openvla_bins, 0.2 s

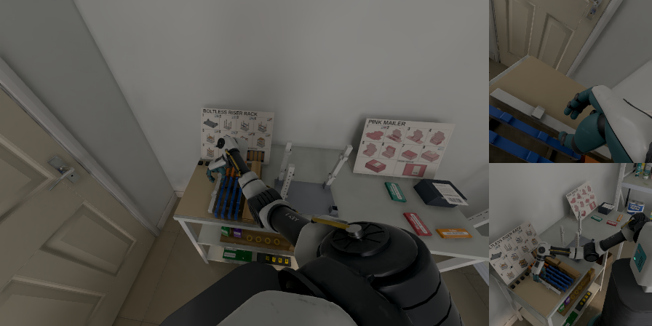R -137 85 825, -2 81 58, -99 -9 9, 29, tips 15 25 125, 23 69 126, 6 69 126, -10 41 66, -22 39 59. Base. Camera 711, 0 -70 -71

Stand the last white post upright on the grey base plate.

126 132 133 124 148 111 78 128 128 128 128 128 128 128 128 128 128 128 128 128 128 128 128 128 128
